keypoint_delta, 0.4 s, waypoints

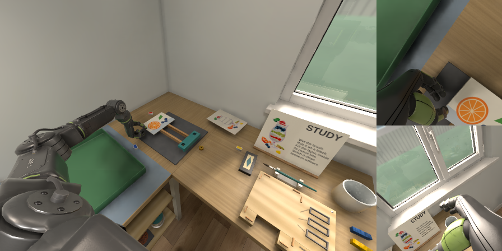R 441 164 96, -12 54 83, 99 5 11, 96, tips 15 -12 123, 21 106 124, 4 106 125, -13 107 122, -28 104 102. L -252 565 604, 64 60 48, 49 -80 35, 16, tips 15 -31 124, 24 -62 125, 6 -62 126, -10 -40 66, -21 -39 60. Base. Head 29 41. Camera 627, 0 66 75, 100 0 0

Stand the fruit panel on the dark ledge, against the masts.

R500500500 L509520515502498501498505498t500500500i500500500m500500500r500500500l500500500 B500500500
